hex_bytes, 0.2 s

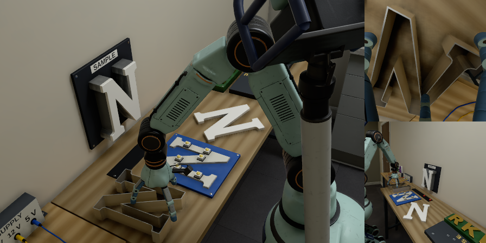R -113 872 781, -1 100 0, -49 -1 -87, 142, tips 0 -82 147, 71 41 147, -70 41 147. Base. Camera 1798, -3 60 80, 100 5 0

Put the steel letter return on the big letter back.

77683F8028018017F0000800800800800800800800800800800800800
